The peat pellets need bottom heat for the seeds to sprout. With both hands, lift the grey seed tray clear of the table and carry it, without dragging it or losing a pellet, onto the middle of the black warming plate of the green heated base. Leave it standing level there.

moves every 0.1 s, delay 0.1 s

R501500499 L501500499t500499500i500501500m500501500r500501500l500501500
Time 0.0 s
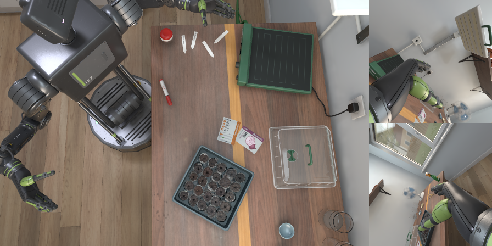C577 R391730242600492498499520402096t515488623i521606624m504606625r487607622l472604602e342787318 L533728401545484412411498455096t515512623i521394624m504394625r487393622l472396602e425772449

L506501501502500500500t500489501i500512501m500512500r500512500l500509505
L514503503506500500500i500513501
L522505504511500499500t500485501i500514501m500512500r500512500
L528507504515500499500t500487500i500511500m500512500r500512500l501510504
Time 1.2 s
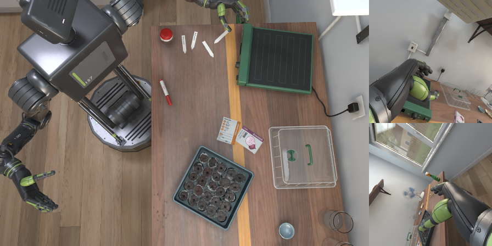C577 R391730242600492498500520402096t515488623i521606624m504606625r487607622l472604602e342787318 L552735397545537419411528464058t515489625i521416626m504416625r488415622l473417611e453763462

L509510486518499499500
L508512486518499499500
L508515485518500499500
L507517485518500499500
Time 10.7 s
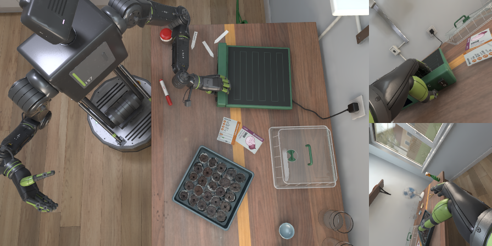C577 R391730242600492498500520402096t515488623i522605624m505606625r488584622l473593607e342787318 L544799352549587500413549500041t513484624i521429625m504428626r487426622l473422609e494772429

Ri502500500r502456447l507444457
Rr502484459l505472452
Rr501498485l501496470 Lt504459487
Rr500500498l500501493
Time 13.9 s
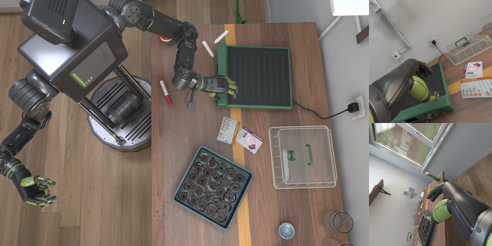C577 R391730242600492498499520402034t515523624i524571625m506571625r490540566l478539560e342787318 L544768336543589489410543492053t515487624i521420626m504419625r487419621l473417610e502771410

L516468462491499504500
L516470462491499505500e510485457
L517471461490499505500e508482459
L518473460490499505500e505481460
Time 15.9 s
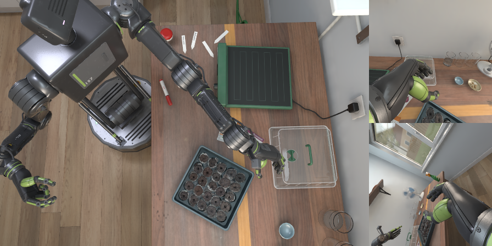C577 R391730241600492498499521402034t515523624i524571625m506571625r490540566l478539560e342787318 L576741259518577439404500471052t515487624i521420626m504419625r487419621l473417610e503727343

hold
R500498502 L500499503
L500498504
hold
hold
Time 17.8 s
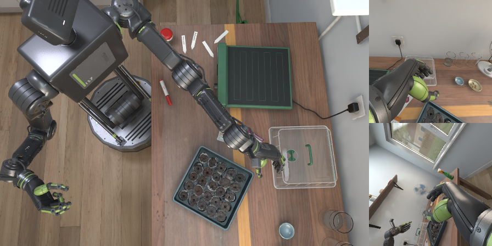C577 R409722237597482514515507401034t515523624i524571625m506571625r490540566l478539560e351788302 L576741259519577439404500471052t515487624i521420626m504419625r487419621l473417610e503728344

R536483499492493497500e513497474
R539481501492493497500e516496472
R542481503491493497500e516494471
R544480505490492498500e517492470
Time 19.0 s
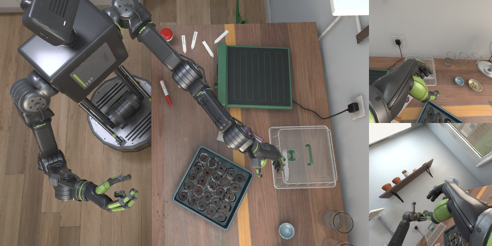C577 R466702249587495550544462419034t515523624i524571625m506571625r490540566l478539560e371772264 L576741259519577439404500471052t515487624i521420626m504419625r487419621l473417610e504728344

R540498524483497503500e511474475
R537501524483497503500e509471475
R533504522483498503500e507471477
R530507520483499503500e506470479
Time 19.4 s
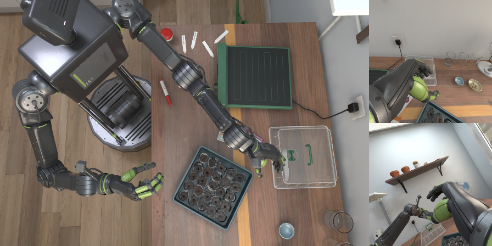C577 R483702259584511553549445433034t515523624i524571625m506571625r490540566l478539560e375760254 L576741259519577439404500471052t515487624i521420626m504419625r487419621l473417610e504728344

R526510517483499503500e505470481
R523513514483499502500e503470483
R519516510483499502500e500470485
R515518506483500503500e498469486
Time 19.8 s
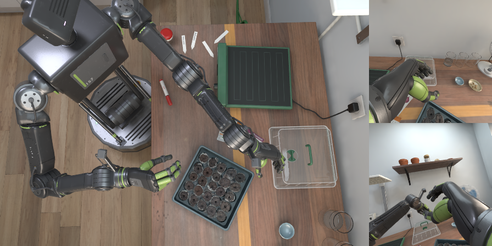C577 R495708265583527549552431449034t515523624i524571625m506571625r490540566l478539560e376747247 L576741259519577439404500471052t515487624i521420626m504419625r487419621l473417610e504728344

R510520501484500503500e497470488 L499499502
R507521497485500502500e496472490
R504521493485501502500e494471491
R501521489485501503500e494473493
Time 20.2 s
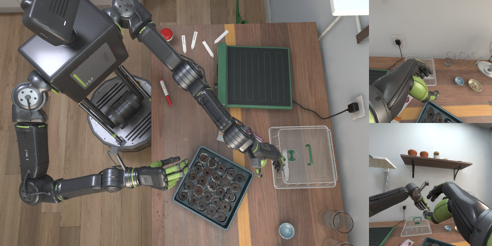C577 R499716264582539542555424465034t515523624i524571625m506571625r490540566l478539560e375738243 L576741259519577439404500471052t515487624i521420626m504419625r487419621l473417610e504728344

R498521487486501503500
R495520484486501503500
R492519482487501503500
R490518480488502503500e491482498
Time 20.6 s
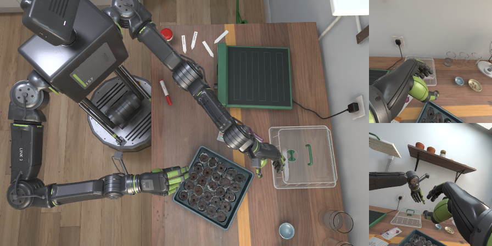C577 R498727256581551530557420482034t515523624i524571625m506571625r490540566l478539560e370724240 L576741259519577439404500471052t515487624i521420626m504419625r487419621l473417610e504728344

R489517481489501503500
R488515481490501503500
R487513481491501502500
R487513482492501502500
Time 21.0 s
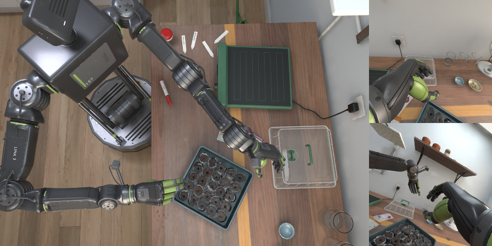C577 R493735246579558519560420494034t515523624i524571625m506571625r490540566l478539560e366718240 L576741259519577439404500471052t515487624i521420626m504419625r487419621l473417610e504728344

R487511484493501502500e493487500
R487509485494501502500e494486500
R488507486494501502500
R489506488495501502500
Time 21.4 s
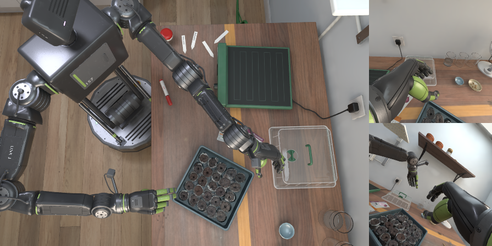C577 R487740238578561512562421501034t515523624i524571625m506571625r490540566l478539560e363714240 L576741259519577439404500471052t515487624i521420626m504419625r487419621l473417610e504728344

R490505490496501502500
R491504493497500502500
R493503495497500501500
R496501497e500495500 Le500498499
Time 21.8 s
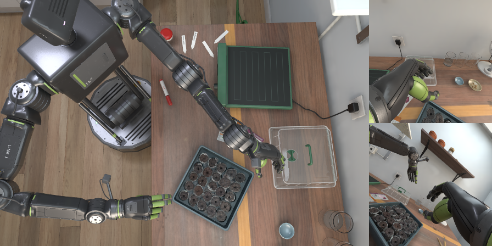C577 R483743234576564508564423505034t515523624i524571625m506571625r490540566l478539560e360712240 L576741259519577439404500471052t515487624i521420626m504419625r487419621l473417610e504728344

R498500499
hold
hold
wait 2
Le505494503
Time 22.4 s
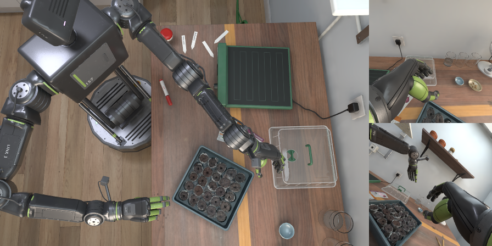C577 R482743233576564507564423506034t515523624i524571625m506571625r490540566l478539560e360711240 L576741259519577439404500471052t515487624i521420626m504419625r487419621l473417610e504728344

Le509491507
R500499502 Le509490507
L500498502e507489505
Le506489506
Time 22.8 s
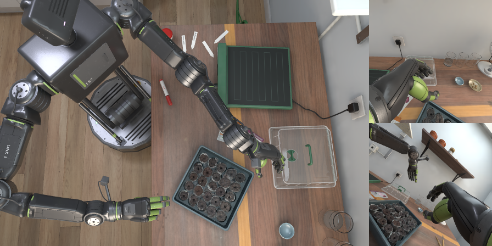C577 R482743233576564507564423506034t515523624i524571625m506571625r490540566l478539560e360711240 L576741259519577439404500471052t515487624i521420626m504419625r487419621l473417610e508725348

Le505490505
Le505489504
Le504488504
hold
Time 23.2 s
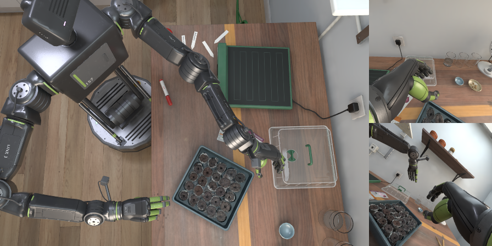C577 R482743233576564507564423506034t515523624i524571625m506571625r490540566l478539560e360711241 L576741259519577439404500471052t515487624i521420626m504419625r487419621l473417610e510720350

hold
hold
R500500501 L499500502
R500504502e501505499 L499504502e499505499
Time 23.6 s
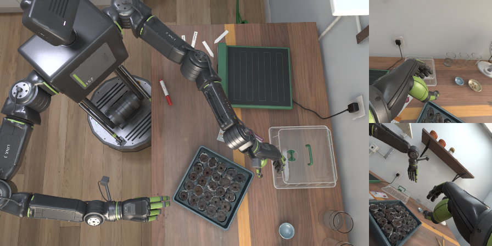C577 R482744233576564507564423505034t515523624i524571625m506571625r490540566l478539560e360711240 L576741259519577439404500471052t515487624i521420626m504419625r487419621l473417610e510720350

R500510502e501511499 L500511502e499511499
R500517502e501518500 L500517502e499518498
R500520501e501523500 L500520502e499522498
R500525501e502526500 L499525502e499526499
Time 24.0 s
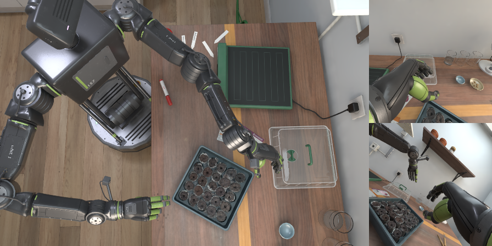C577 R482751233576564507564423506034t515523624i524571625m506571625r490540566l478539560e360719240 L576749259519577439404500471052t515487624i521420626m504419625r487419621l473417610e511727350

R500528501e502527499 L499528502e499527499
R500525502e502525500 L500525502e499524499
R500523502e501524500 L500523502e499523499
R500520502e501523500 L500521502e499522499
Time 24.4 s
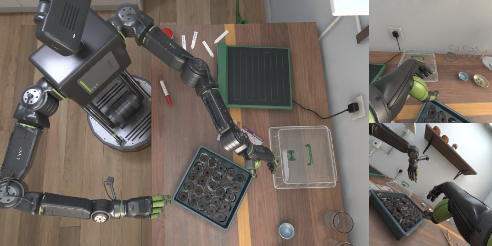C577 R482761233576564507564423506034t515523624i524571625m506571625r490540566l478539560e361727240 L576759259519577439404500471052t515487624i521420626m504419625r487419621l473417610e511736351

R500522501e501523500 L500522502e499523498
R500521501e501522500 L500521502e499522498
R500521501e501522500 L499522501e499522499
R500520501e501522500 L499521501e499522499
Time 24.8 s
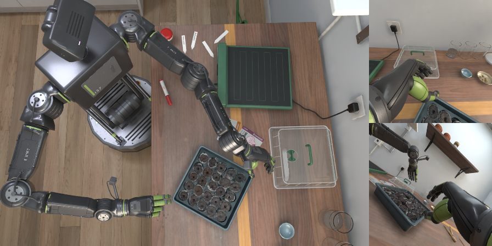C577 R482773233576564507564423506034t515523624i524571625m506571625r490540566l478539560e361740240 L576770259519577439404500471052t515487624i521420626m504419625r487419621l473417610e511748351

R500521501e501522500 L500520502e499522499
R500521502e501523500 L500521502e499522499
R500522502e501523500 L500522501e499523499
R500519501e501521500 L500520501e499522499
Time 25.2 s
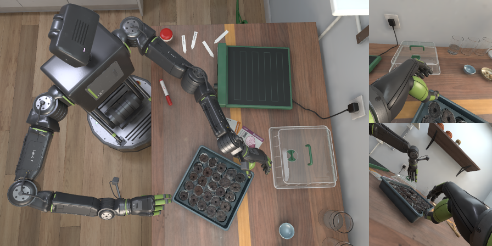C577 R482783233576564507564423505034t515523624i524571625m506571625r490540566l478539560e361750240 L576780259519577439404500471052t515487624i521420626m504419625r487419621l473417610e510758350

R500514501e500518500 L499514501e499518498
R500509501e500512500 L499508502e499512499
hold
hold
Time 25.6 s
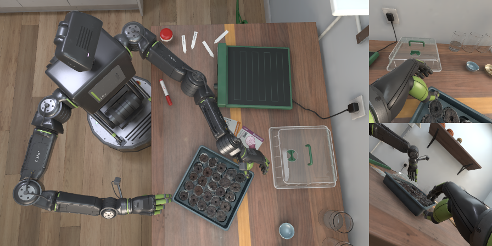C577 R482787233577564507564423506034t515523624i524571625m506571625r490540566l478539560e360755240 L576784259519577439404500471052t515487624i521420626m504419625r487419621l473417610e510763350

hold
hold
hold
R503503502 L499504502t500493500i500508500m500507500r500507500l499505500
